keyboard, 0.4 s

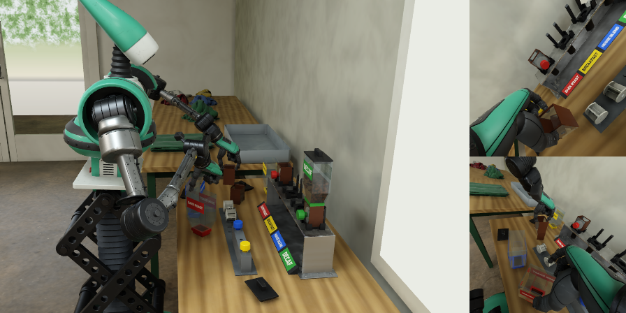R -106 550 1420, -28 93 25, 68 0 73, 50, tips 15 2 124, 15 91 125, 6 44 74, -10 40 66, -21 39 59. L -8 574 1675, 0 98 19, -100 0 4, 27, tips 14 -17 124, 15 -73 125, 7 -45 63, -10 -43 56, -22 -42 51. Base. Camera 1484, 1 30 95, 100 -2 0

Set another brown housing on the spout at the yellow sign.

R> x1 L> d63 r34 s61 q3 x15
